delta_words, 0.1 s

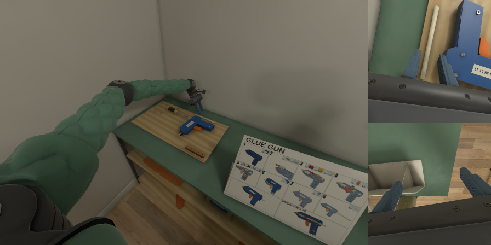R 721 313 272, 0 100 0, 94 0 -34, 110. L 122 606 846, 41 86 -29, -57 0 -82, 33. Base. Head 20 40. Camera 1480, 0 65 76, 100 1 0

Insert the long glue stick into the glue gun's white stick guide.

R left 1 up 1 tipaway 0 L right 5 down 2 near 2 tipaway 0 close 3 B500500500
